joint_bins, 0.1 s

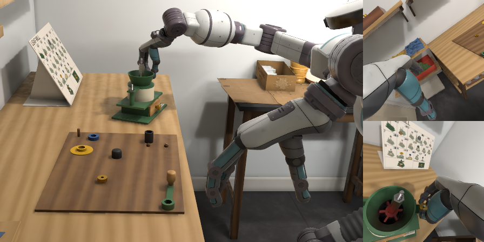R joints 120 75 -74 101 55 -90 72, 754 -584 143, 0 0 -100, 65 -76 0, 15, tips 19 38 153, 35 74 154, 8 74 154. L joints 37 75 43 112 81 -100 12, 546 602 289, 0 0 -100, -100 0 0, 119, tips 21 13 152, 30 -130 154, 6 -130 154. Torso joints 285. Base. Camera 714 1248 665, -5 -93 -37, -100 4 5

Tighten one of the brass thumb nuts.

128 128 128 128 128 128 128 0 128 124 130 128 130 129 128 130 129 128 128 128 128 128 128 128 255 128 128 128 128 128 128 128 128 128 128 128 128 128
